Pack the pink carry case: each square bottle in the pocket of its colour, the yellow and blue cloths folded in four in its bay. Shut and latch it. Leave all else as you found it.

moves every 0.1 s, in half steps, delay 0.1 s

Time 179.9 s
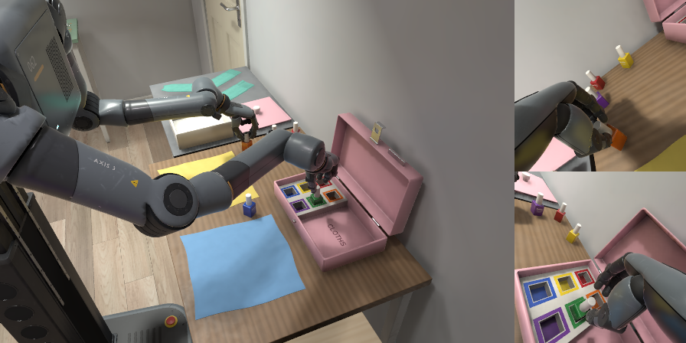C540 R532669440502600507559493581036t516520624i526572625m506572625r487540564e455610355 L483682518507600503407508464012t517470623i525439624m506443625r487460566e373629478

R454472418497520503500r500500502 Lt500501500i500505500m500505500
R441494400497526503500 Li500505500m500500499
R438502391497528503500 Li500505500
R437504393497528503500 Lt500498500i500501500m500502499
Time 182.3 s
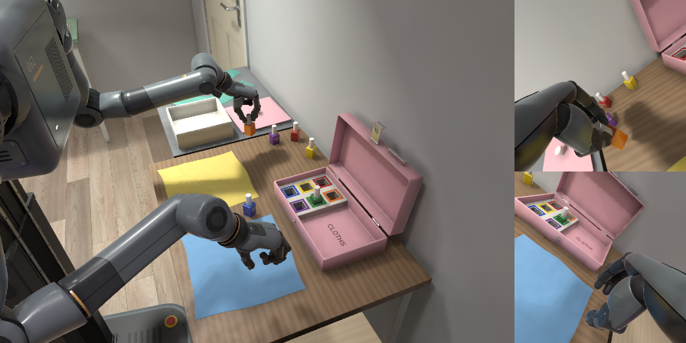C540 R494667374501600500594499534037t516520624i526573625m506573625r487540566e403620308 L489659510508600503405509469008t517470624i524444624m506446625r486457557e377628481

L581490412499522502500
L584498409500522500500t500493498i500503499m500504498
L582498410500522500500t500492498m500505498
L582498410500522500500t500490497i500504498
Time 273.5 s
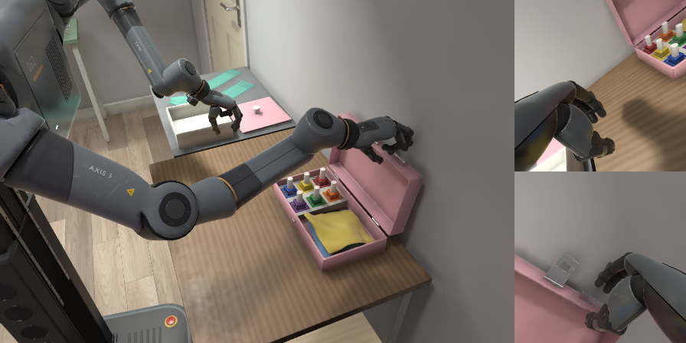C540 R570634422553584511582446518043t517517623i526576625m506577624r487540567e456608355 L467662499500600499406500466037t517480624i526427624m506426625r487460566e388555530

hold
R498514499e503498497
R498530499e500500497
R490528494500502503500
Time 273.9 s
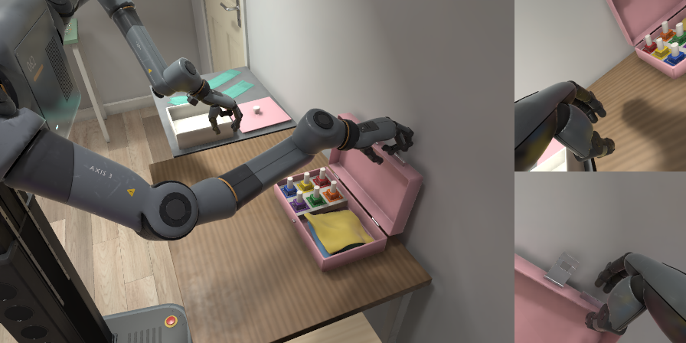C540 R570635422553584512582446518043t517517623i526576625m506577624r487540567e456608355 L467662499500600499406500466037t517480624i526427624m506426625r487460566e388555530

R477518493499502507500
R466504487498504511500
R455498482497504513500
R450498481497504516500m500496500
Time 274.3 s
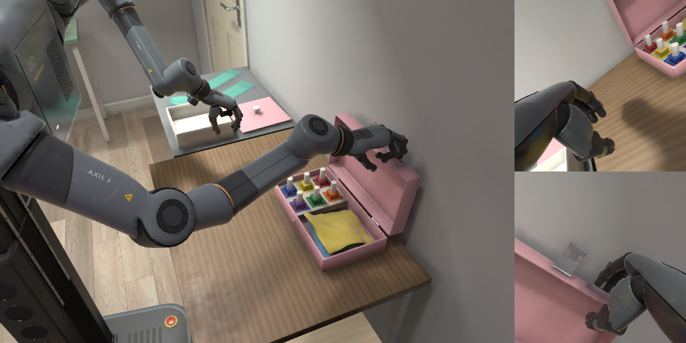C540 R564638420549587510585450517045t517517623i526578625m506579625r487540567e453612350 L467662499500600499406500466037t517480624i526427624m506426625r487460566e388555530

R452498482497506516500m500496500
R453496484497506513500m500497500
R452500482498506509500
R449506483500506500500e471520472
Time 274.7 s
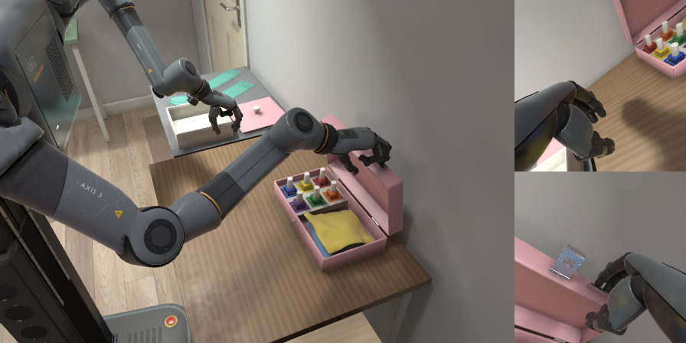C540 R555638417541591507590459515043t517517623i526576625m506576625r487540567e450615347 L468662499500600499406500466037t517480624i526427624m506426625r487460566e388555530

R449512483501504493500
R452520482502504486500
R457526479502506476500m500501500
R464528474504504464500
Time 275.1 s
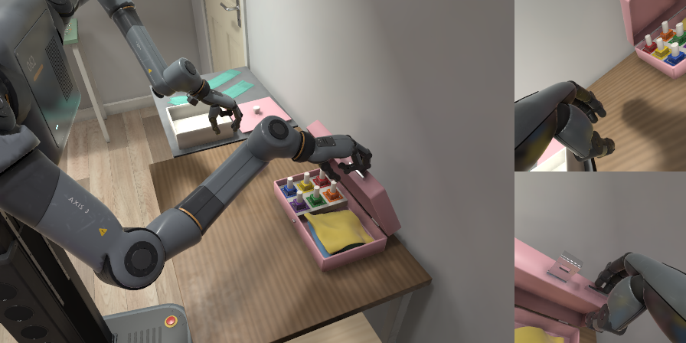C540 R543641412548588506587452510043t517517623i526576625m506575625r487540567e438622339 L468662499500600499406500466037t517480624i526427624m506426625r487460566e388555530

R467530471505500457500
R460540476504498461500e454512461
R455552482503498469500e469506465
R455562485503498479500
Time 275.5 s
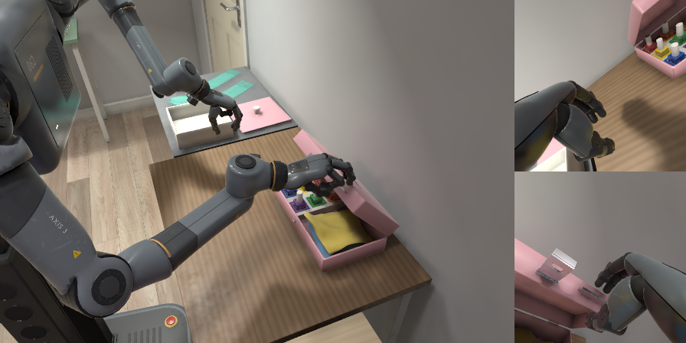C540 R536647407569572507572431508043t517517623i526576625m506576625r487540567e429625333 L468662499500600499406500466037t517480624i526427624m506426625r487460566e388555530

R461568487502500489500
R468570488501500496500
R475566492t500501500
R484556494
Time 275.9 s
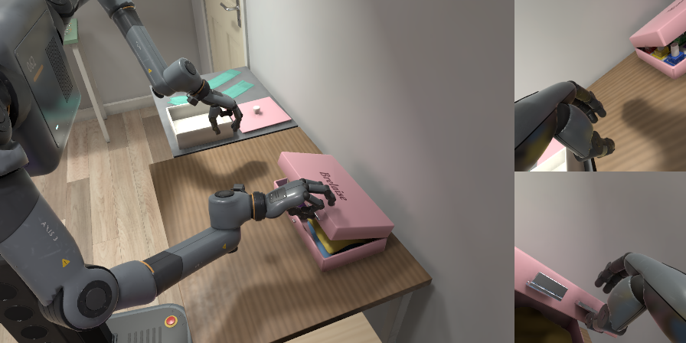C540 R527660404576564508564423507044t517516623i526576625m506576625r487540567e425626329 L468662499500600499406500466037t517480624i526427624m506426625r487460566e388555530

R490546497
R493536496500500500500t500502500
R494526498500500497500
R496516499
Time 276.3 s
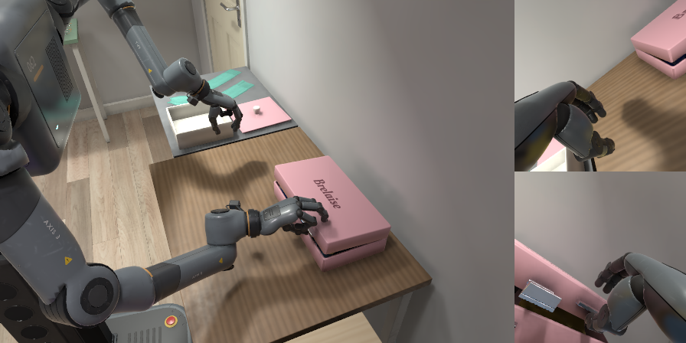C540 R525671403576564509564423507044t517516624i526576625m506576625r487540567e425626330 L468662499500600499406500466037t517480624i526427624m506426625r487460566e388555530

R496512499
R497508500501500498500t501502500
R500504500
R500504500
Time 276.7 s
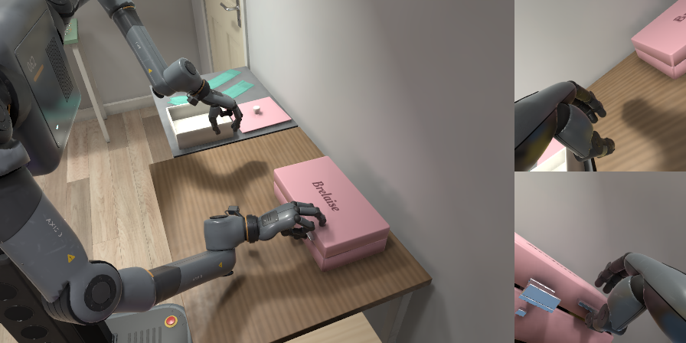C540 R524674403578562509562422507043t517517624i526576625m506576625r487540567e426626331 L468662499500600499406500466037t517480624i526427624m506426625r487460566e388555530

R500504500498500499500
R500504500t500502500
R499504502501500498500
R498504499501500498500
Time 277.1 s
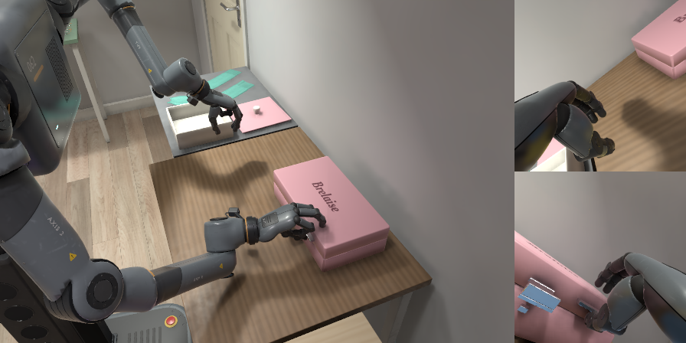C540 R524675403578562509561421507043t517517624i526576625m506576625r487540567e426626332 L468662499500600499406500466037t517480624i526427624m506426625r487460566e388555530

R500504500
R500504500
R500504500500500497500t500499500
R498504499
